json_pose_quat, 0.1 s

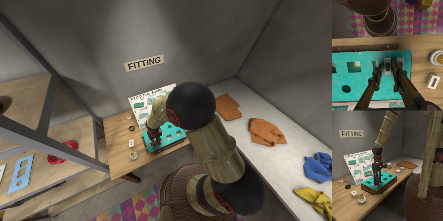R 371 238 72, 0 0 -100, -34 94 0, 29. Base. Camera 46 187 906, 59 -5 -80, -8 -100 0
{"arm": {"position": [0.371, 0.238, 0.072], "rotation": [0.001, 0.175, -0.985, 0.000], "gripper": 0.029}, "base": [0.000, 0.000, 0.000]}

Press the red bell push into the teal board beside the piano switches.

{"arm": {"position": [0.372, 0.237, 0.086]}}
